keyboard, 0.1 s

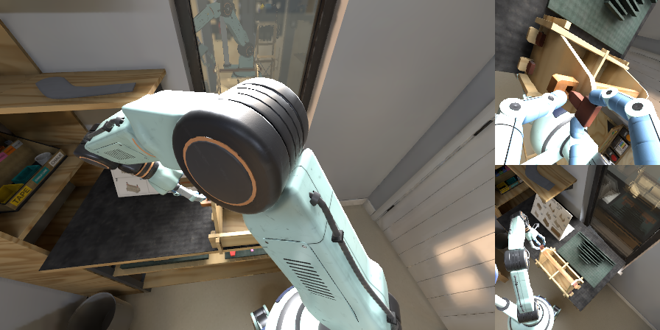R -144 429 308, 60 79 13, 80 -60 0, 32, tips 0 -23 147, 21 12 147, -22 12 147. Base. Camera 696, 0 72 70, 100 0 0

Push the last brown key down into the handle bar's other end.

> f4 x15 middle 1 0 -1
